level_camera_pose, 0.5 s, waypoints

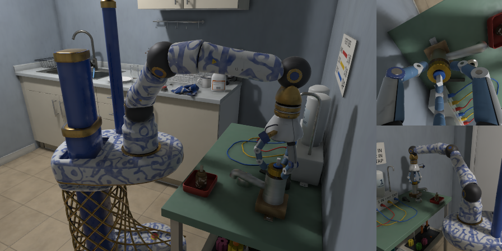R 242 367 594, 0 100 1, -21 -1 98, 51, tips 0 -34 146, 29 17 147, -29 17 147. Base. Camera 501, 0 39 92, 100 -1 0
R560592398500600501479499598051t500500500i500500500m500500500 B500500500

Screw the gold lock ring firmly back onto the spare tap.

R561592398500600500490500599014t500520494i475485489m526486489
